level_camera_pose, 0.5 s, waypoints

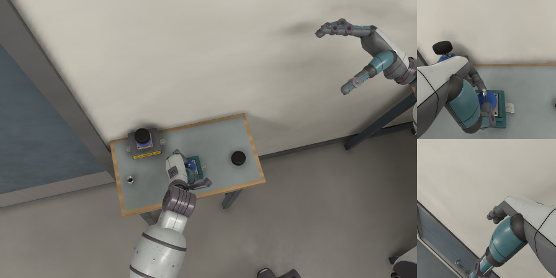R 334 674 443, -94 5 -33, -33 -23 91, 119, tips 21 -14 152, 30 130 154, 6 130 155. L 3 1248 339, 35 90 25, 57 1 -82, 13, tips 24 -34 133, 26 -81 135, 9 -54 89. Camera 1284, 6 94 34, 100 -6 0
R584669361406505467467477591119t500500500i500500500m500500500 L501812335535590525557501418013t500500500i500500500m500500500

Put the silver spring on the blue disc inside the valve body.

L458806312527580554588502453022t500506500i499494500m500499504
